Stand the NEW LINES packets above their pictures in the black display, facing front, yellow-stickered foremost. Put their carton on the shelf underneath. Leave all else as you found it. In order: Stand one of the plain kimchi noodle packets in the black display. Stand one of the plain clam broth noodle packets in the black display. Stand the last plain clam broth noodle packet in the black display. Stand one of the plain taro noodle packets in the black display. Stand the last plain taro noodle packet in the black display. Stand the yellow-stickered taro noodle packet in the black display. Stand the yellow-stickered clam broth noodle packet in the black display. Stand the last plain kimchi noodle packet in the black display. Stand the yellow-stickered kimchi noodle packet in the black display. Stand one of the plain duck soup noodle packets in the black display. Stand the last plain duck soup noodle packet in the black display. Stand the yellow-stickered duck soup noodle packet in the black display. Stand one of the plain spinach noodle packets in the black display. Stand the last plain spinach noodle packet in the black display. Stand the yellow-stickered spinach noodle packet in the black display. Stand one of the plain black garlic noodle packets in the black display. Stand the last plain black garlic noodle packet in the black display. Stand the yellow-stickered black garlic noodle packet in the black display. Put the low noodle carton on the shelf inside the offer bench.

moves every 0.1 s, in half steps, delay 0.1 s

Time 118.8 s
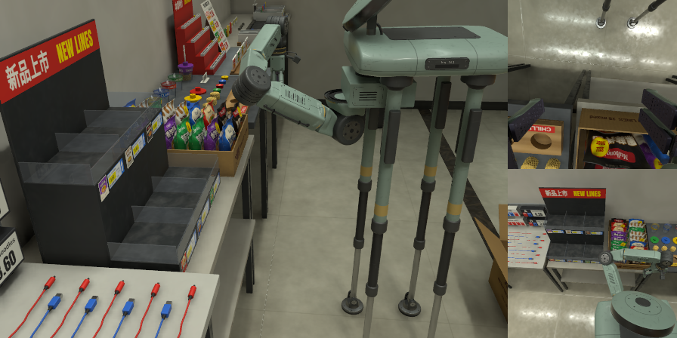C527 R517644687500600500498500400120e494612604

hold
R500494500
R500482500e500482500
R500464500e500464500
R500452500e500454500
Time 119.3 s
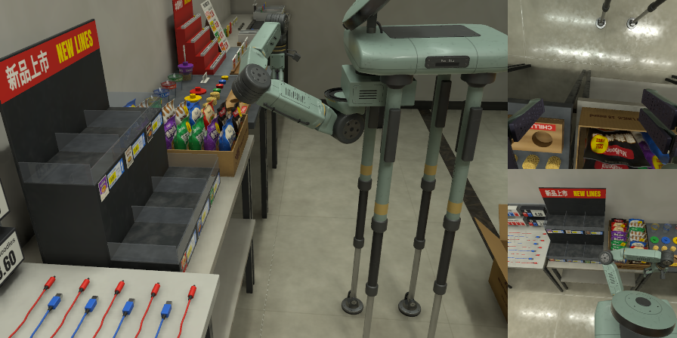C527 R517641687500600500498500400120e495610605

R500448500e502452502
R500452500e502456502
R500460500e500460500
R500468500e498462500
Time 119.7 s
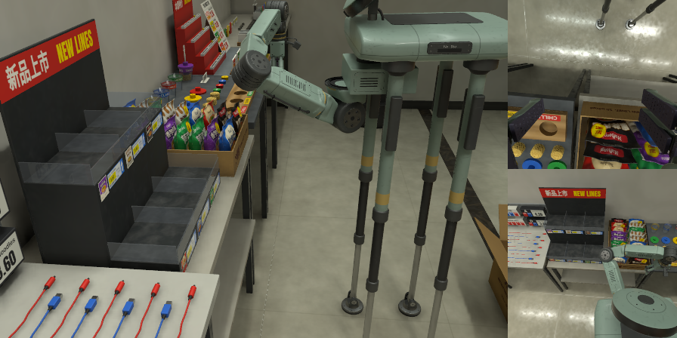C527 R517631687500600500498500400120e495600605

R500480500e498470498
hold
hold
hold
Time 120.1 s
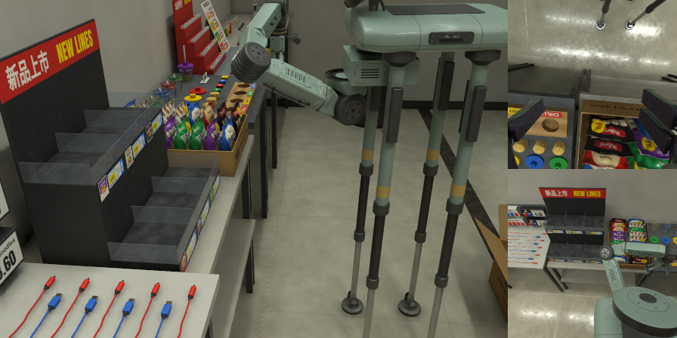C527 R517627687500600500498500400120e494594604

hold
hold
R520482502503500492500
R542464503506498483500
R562446503507496477500
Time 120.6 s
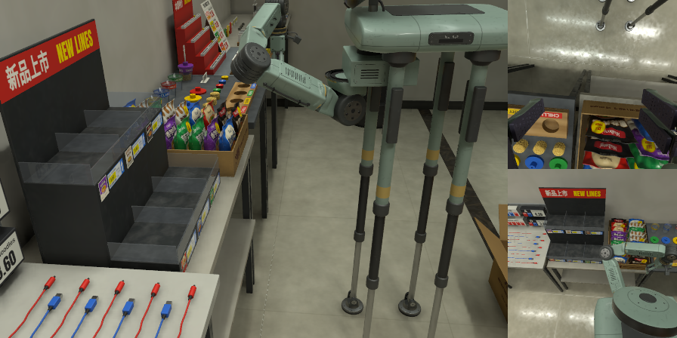C527 R519626687502600501498501400120e495594605

R574436505508496471500
R579428497508498467500
R578422487506500464500
R572418474503502462500e504494498
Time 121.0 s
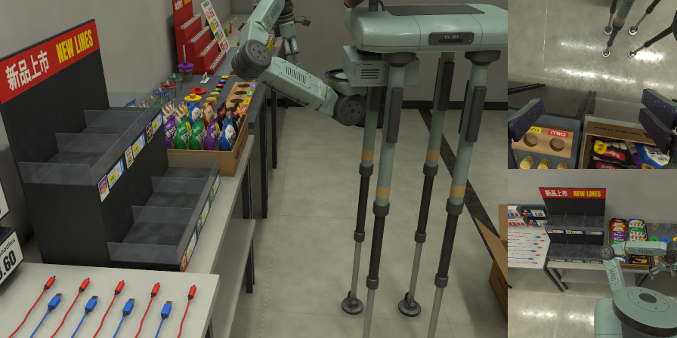C527 R536610687525597507501507400120e495592606

R567418462499504462500
R558420451496506463500e489516507
R547422441494510465500e478528517
R535424430490512465500
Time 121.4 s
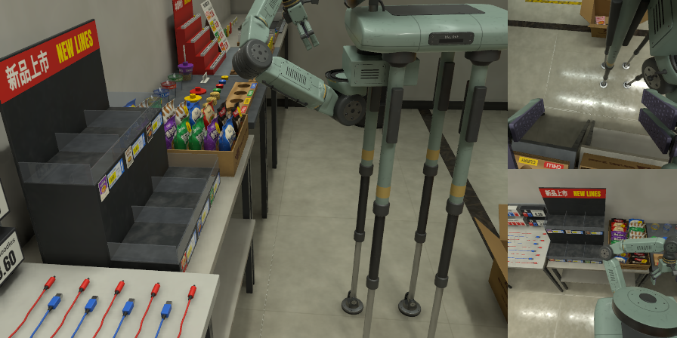C527 R548595680547588506500507400120e495593606

R524428420488514466500
R513434411487518472500
R501438407487522474500e487522505
R490444402485524478500e478536517
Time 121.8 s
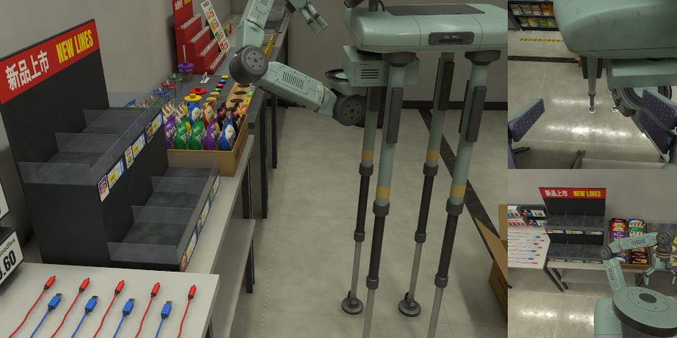C527 R554579663566575494491500400120e493597606

R480454401484524482500e467548540
R472460398486526484500e453570589
R464470399487526488500e455574623
R456480400489528493500e471562625
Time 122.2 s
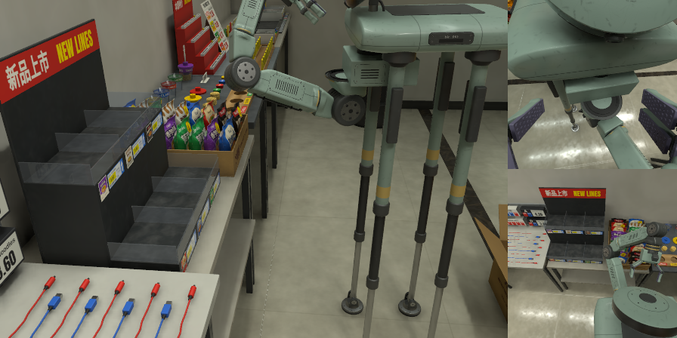C527 R551568641573564475474493404120e486607616

R450486399488528497500e486542599
R446494401490528501500e495528574
R444502401494528503500e499518554
R441510402495528507500e501512540
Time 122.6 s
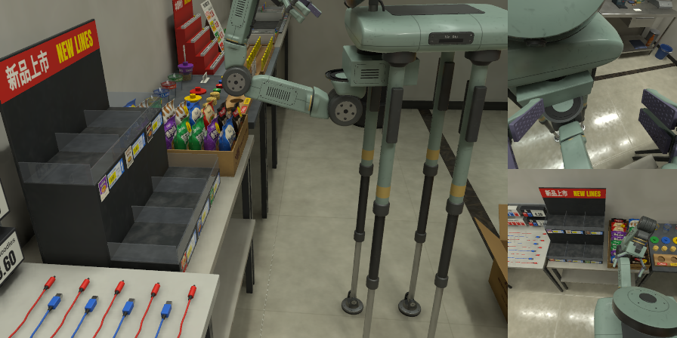C527 R540565620568560458456487411120e482617636

R441514402497528512500e505504543
R441520404498528514500e509496556
R441524408500526518500e516486566
R440530412502524520500e520478565
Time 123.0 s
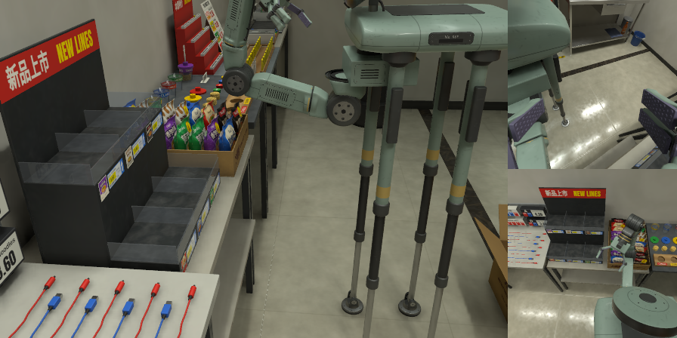C527 R528568598554564445441483421120e483617645

R440534412503524525500e527466562
R440538414505522529500e533456560
R441540420504520531500e529456540
R441542424506518531500e517466510
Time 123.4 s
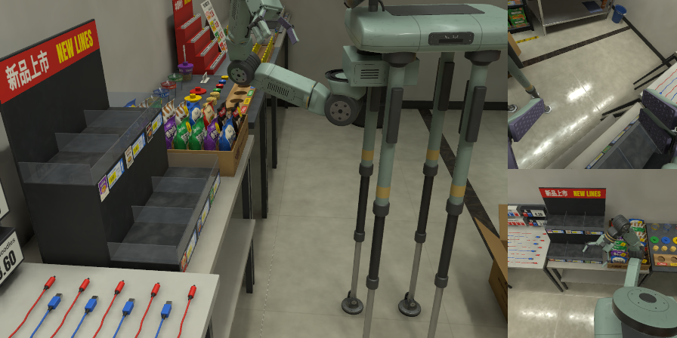C527 R515575579533573440433474431120e489610658

R444542431508516533500e505476489
R447540435510516535500
R451538442510512535500
R454534448510510535500
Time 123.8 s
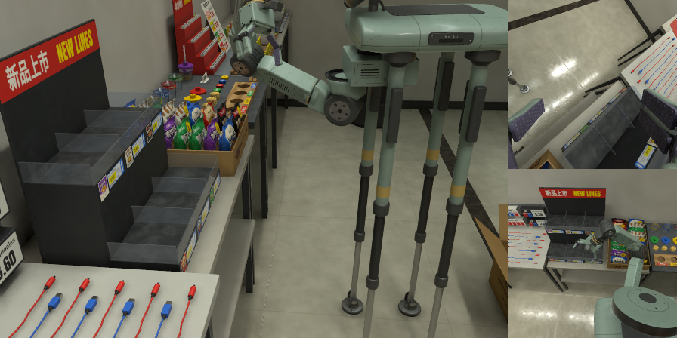C527 R502584564507582443432462437120e491603657

R454534450510508537500
R457530457510506535500
R460526461510506535500e499486474
R462522465510504533500e499488472
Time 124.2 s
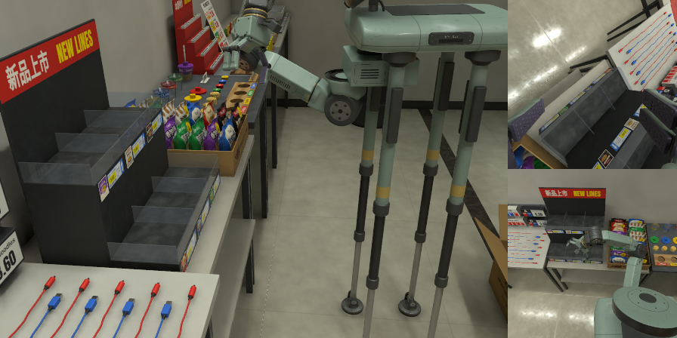C527 R492591554482585451440451437120e492598652

R467518470508504531500e503486478
R476514479507502523500
R486508486504500515500
R491504493503500508500
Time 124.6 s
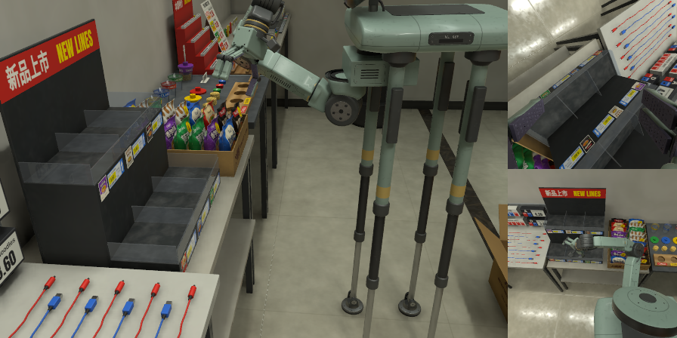C527 R485595548463583457450444434120e492595647

R496502498
hold
hold
R495508524497506496460
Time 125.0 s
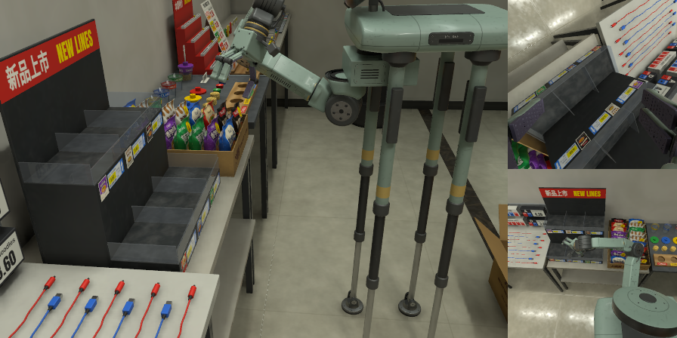C527 R483596547460582459452443434120e493595647

R488518551495510491460
R480526578495512487460
R475532592494516483460
R474536598494518481460
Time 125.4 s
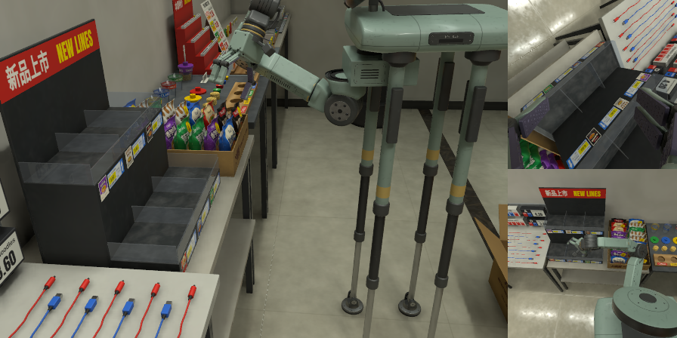C527 R480600559463583459443444440102e493603661

R474536602494518481460e529538594
R473536604494518481460e539536595
R476534602494518481466e547532592
R474536602494518481500e554530587
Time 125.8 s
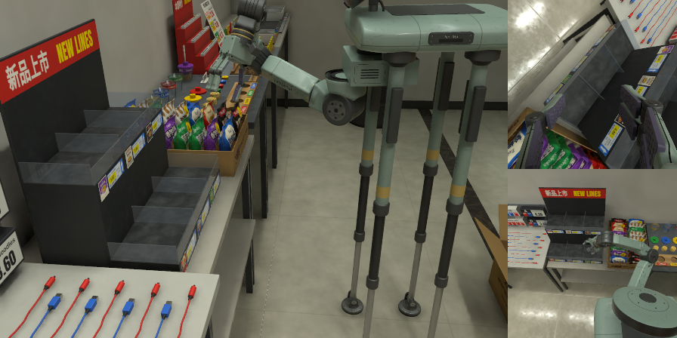C527 R476607579468585459430449450071e498610676

R474536602496518483500
R476536602496518483500
R473536604494518481500e561530566
R474534602494518481500e565524562
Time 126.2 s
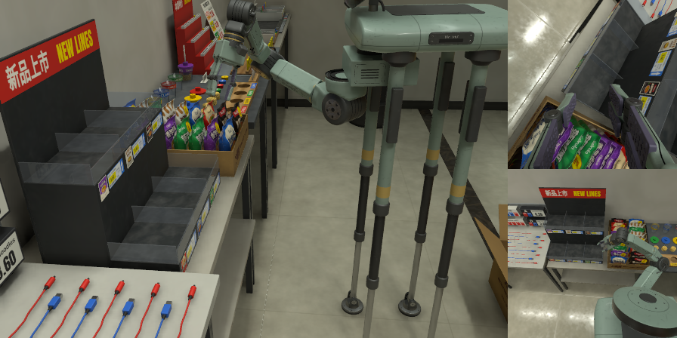C527 R470615601473587459418457463046e509619693

R473534604494518481500
R474536600494518481500e553526543
R473536604494518481500e561512542
R476532602496518483500e550516532
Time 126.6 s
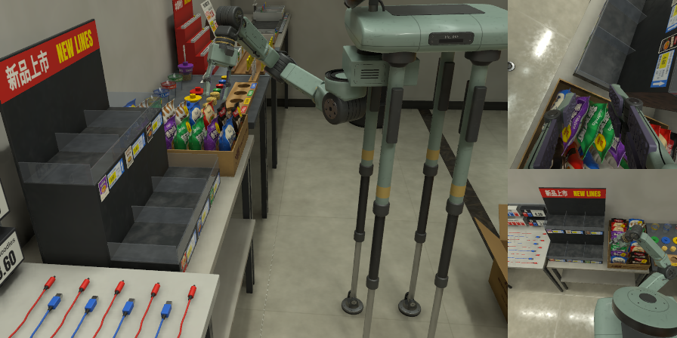C527 R465623624480588457408468477046e522625705

R473536604496518483500e545510526
R472536599494518483500e544498521
R474534600494520483500e534502516
R476534600494518483500e527494511
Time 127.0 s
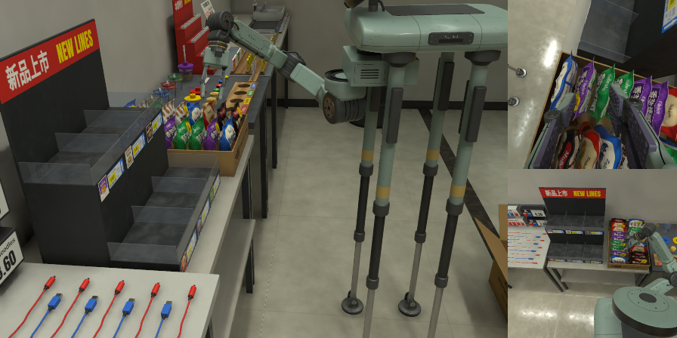C527 R459631646486588454402480491046e533627711

R474536600494518483500e525486509
R474532596496518483500e514486504
R477530590496516483500e512480501
R481524570497512488500e506480499
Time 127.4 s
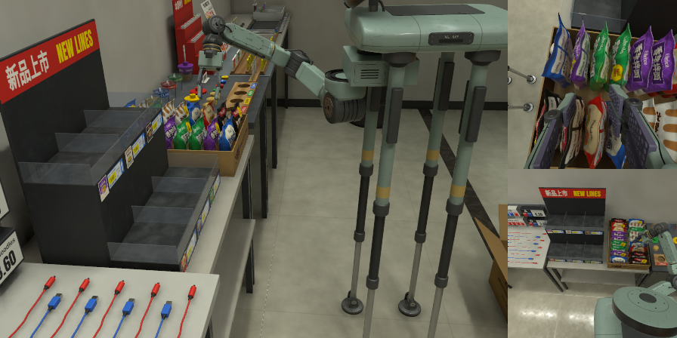C527 R454638668491587451400493505046e538626713

R488518551499510492500
R493510523
R497502506
hold
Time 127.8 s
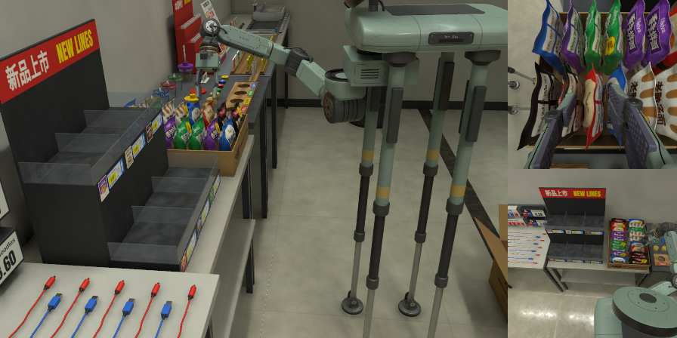C527 R451642679494586450401500512046e538624713

hold
R500522496
R499546494
R498560496
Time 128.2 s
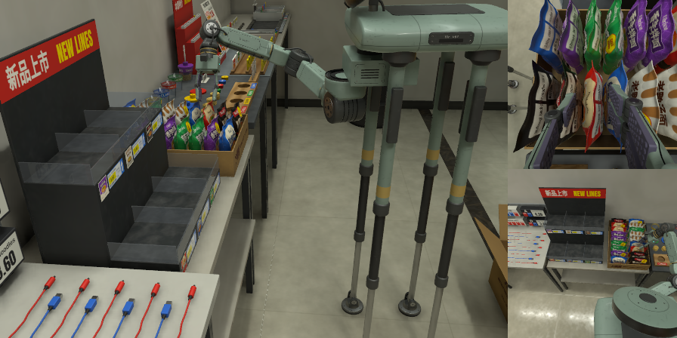C527 R451645679494587451401500512046e539625713

R500560498
R500554498
R500544500500502500500
R500528500
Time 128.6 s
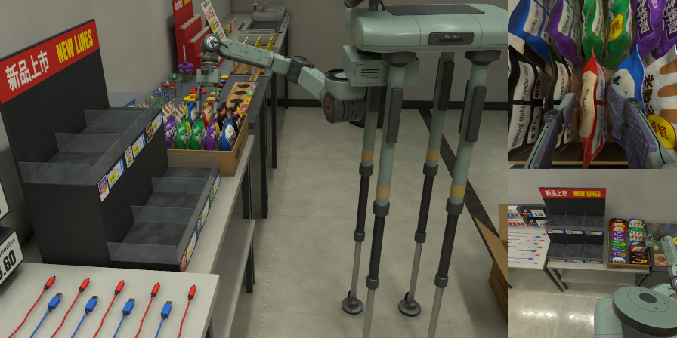C527 R451658678494587450401500512046e540632714

R500514500
hold
hold
R500502500500500500491
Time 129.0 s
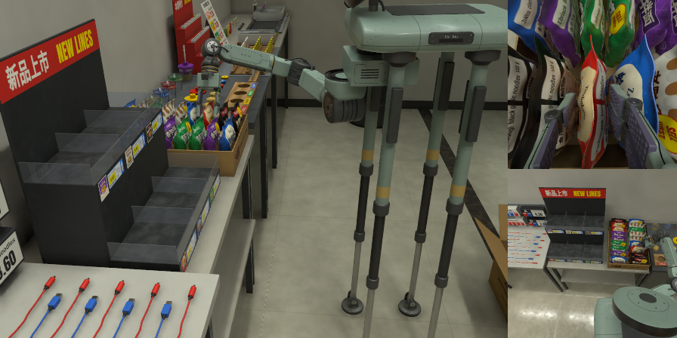C527 R451660679493587450401500513046e541635715

hold
hold
hold
hold
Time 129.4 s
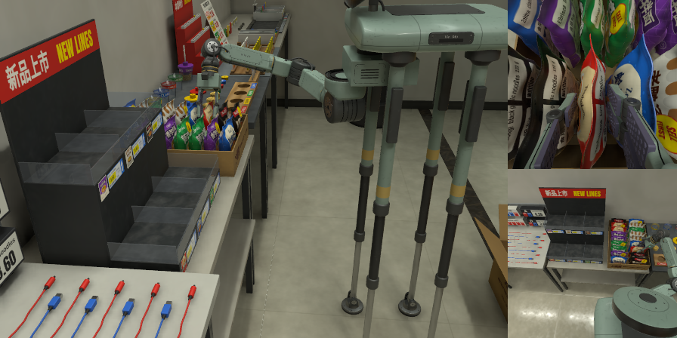C527 R451661679493587450401500513041e541635715

R500500500
hold
R500500500500500500496
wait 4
R500474500
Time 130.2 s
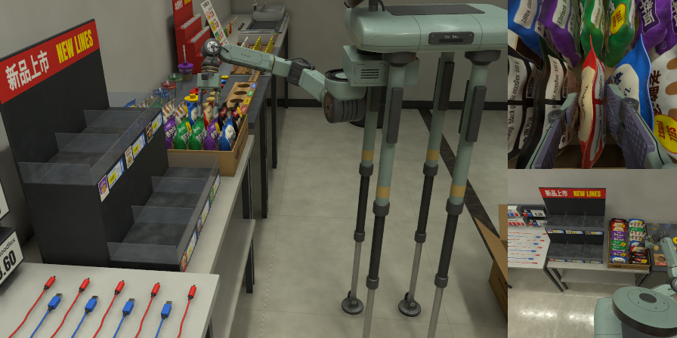C527 R451661679493587450401500513039e541635715

R500444500
R500416500
R500400500
R500390500e484428482
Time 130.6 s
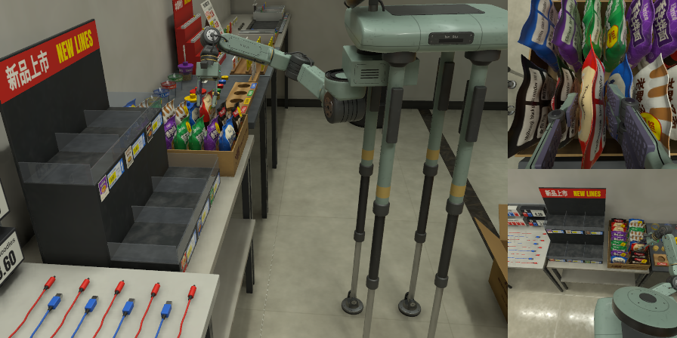C527 R451647679493587450401500513039e540629714

R500388498e489412476
R501386494e487414472
R500390486e480430469
R498400468e476442467
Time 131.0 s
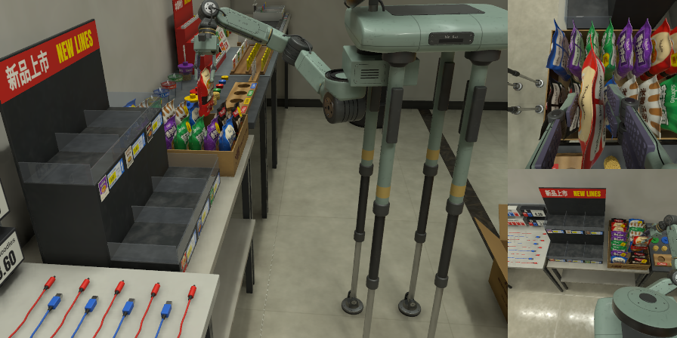C527 R451620677493587450401500513039e535608707

R495416445e476450465
R492442418500498502500e477468473
R492472400e478490483
R491494392500500502500
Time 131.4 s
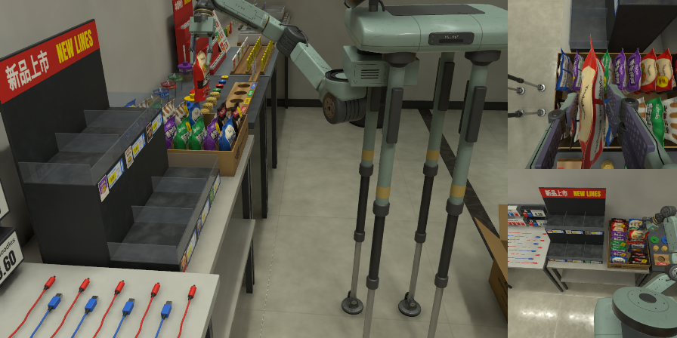C527 R450607664493587451401499512039e531601702

R489506390
R489508388500500504500
R489504390
R489498390
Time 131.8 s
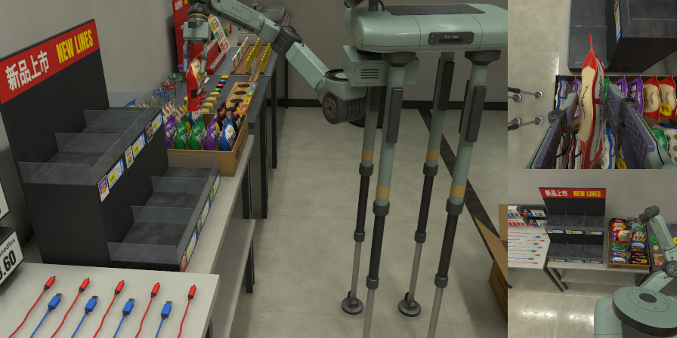C527 R447608640491587451401497512039e526600699

R489494392500500502500e458496465
R489490390500500504500e445510459
R489488392e449504456
R489494392e446504449
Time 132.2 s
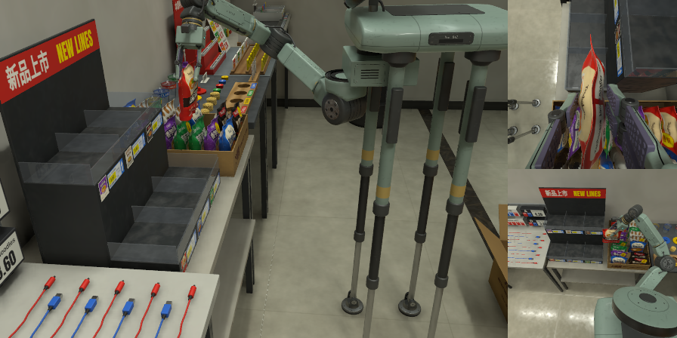C527 R445606616490587451401496512039e516599691

R489500390500500502500e444508445
R489508390500500504500e450508444
R489514388e447516439
R489520390e451516438
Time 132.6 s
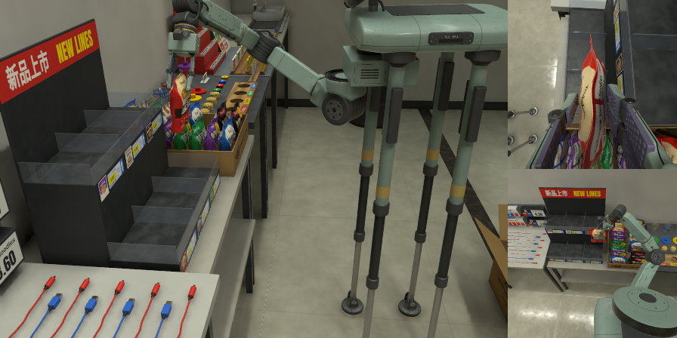C527 R442607589489587452401494512039e501601675

R489524394500500504500
R489526394
R490526396
R489530394
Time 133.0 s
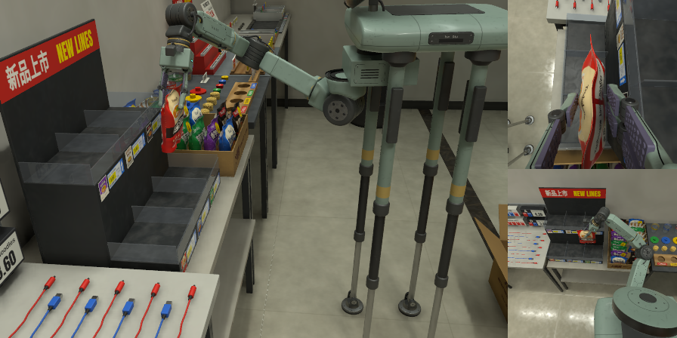C527 R439612568488587452401493512039e495601664

R488530396498500504500
R488528396
R489528394500500504500
R487530392
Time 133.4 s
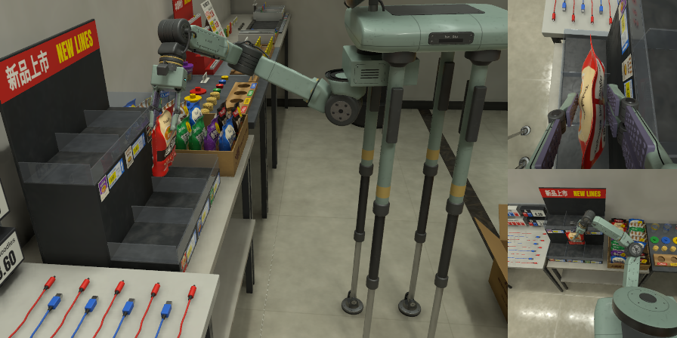C527 R437619545487586451401492512039e489602648

R488528396500502504500
R488528396
R488528398500500504500
R488528400
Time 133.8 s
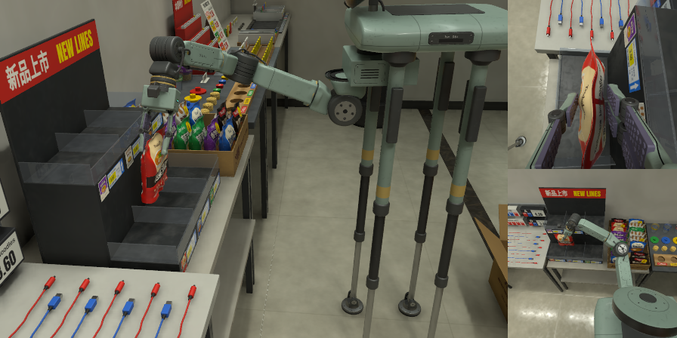C527 R434625521485586452401490512039e486603627

R487526406500500504500
R491520426
R492514451
R495506475
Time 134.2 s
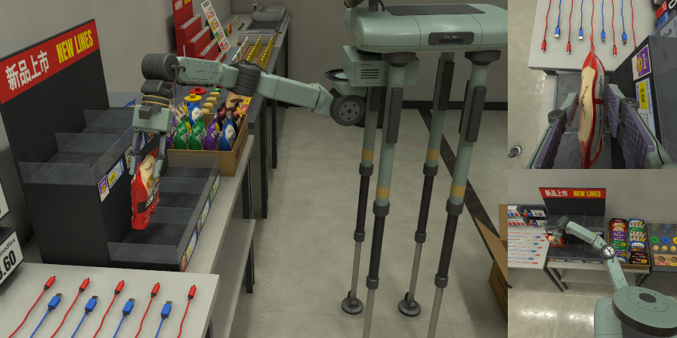C527 R432630503484586452401488512039e488606606

hold
hold
hold
R494516501
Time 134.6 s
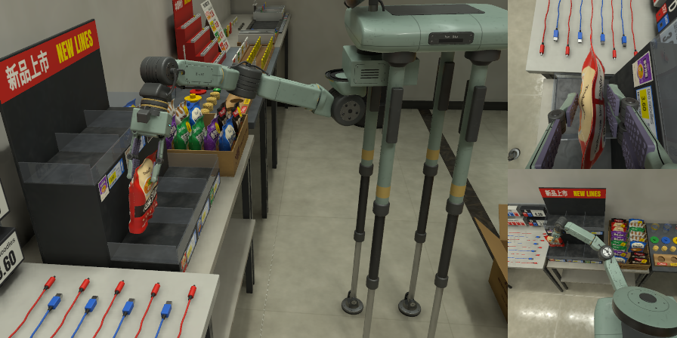C527 R432631501484586451401488512039e489607602

R490536503
R488550503
R486552502500498500500
R481548504
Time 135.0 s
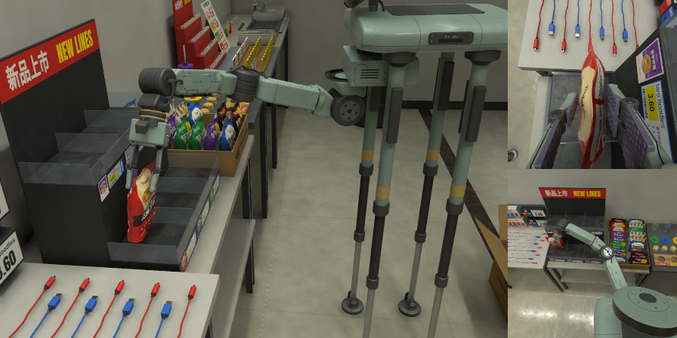C527 R430639502484586452401488512039e487610604

R475540505
R471528505
R473516503
R484508502
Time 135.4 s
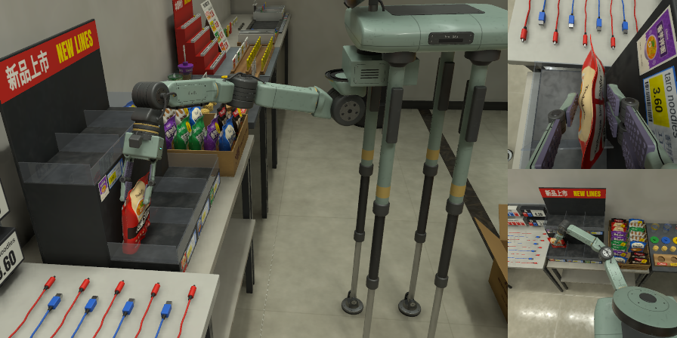C527 R424647502484586451401488511039e486615603

R494504501500500502510
R498502502500500502506
hold
hold
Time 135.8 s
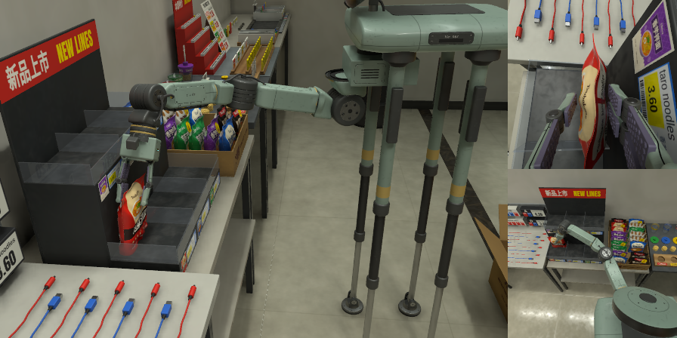C527 R423648503484586451401488511046e486616602

R502496500
R505478513
R509454527
R513430542
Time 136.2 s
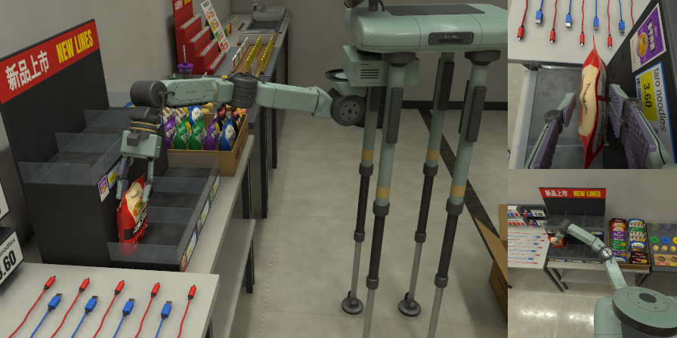C527 R423645505484586451401487511045e486615604

R516416552
R518422567500500498500
R518436581
R517458597
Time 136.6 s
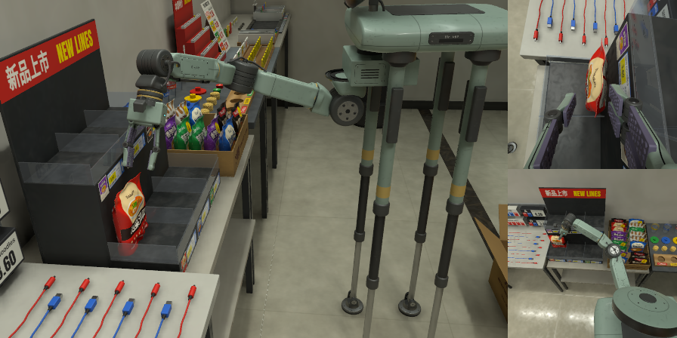C527 R427628517484586451401487511045e486607615

R517480607500500496500
R515498611
R515506611500500496500
R515508613
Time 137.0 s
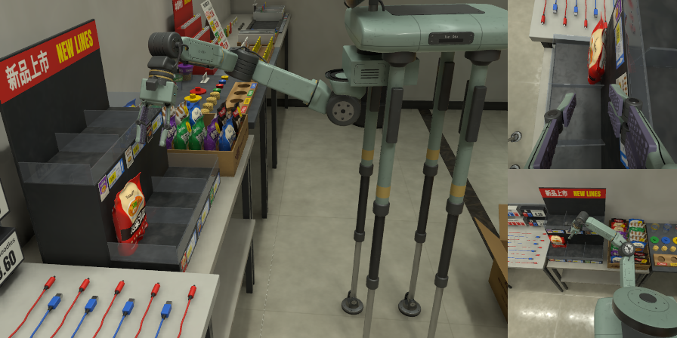C527 R431624540484586451401488512045e486604637

R514508615500498496500
R515508611501498494500
R513508610
R515508613500500496500
